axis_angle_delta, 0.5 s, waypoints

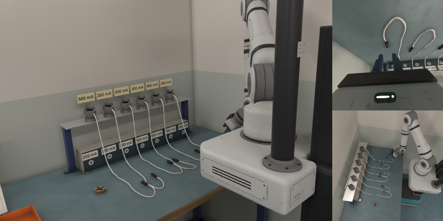R 409 -212 68, 64 2 -77, -2 100 1, 26. Camera -422 754 545, 77 -59 -26, -62 -78 -6

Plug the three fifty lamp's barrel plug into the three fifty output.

position: 1.6 0.1 -5.3; rotation: -0.20 0.18 0.96 1.9
